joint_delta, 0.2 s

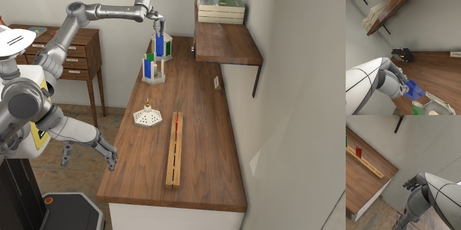R joints 10 101 36 113 -79 94 -148, 405 -389 1179, 0 0 -100, 100 0 0, 104, tips 9 -10 133, 25 112 135, 7 113 135, -11 113 131. L joints 123 99 -114 96 74 -78 70, 595 650 1158, 5 4 -100, -62 -78 -6, 0, tips 17 -43 134, 25 -58 135, 6 -57 135, -11 -47 61. Torso joints 619. Base. Camera 583 -923 1703, 6 82 -58, 100 -4 4

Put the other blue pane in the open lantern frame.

L493504499510495506508500t497485494i498508497m499506496r500500500 B500500500
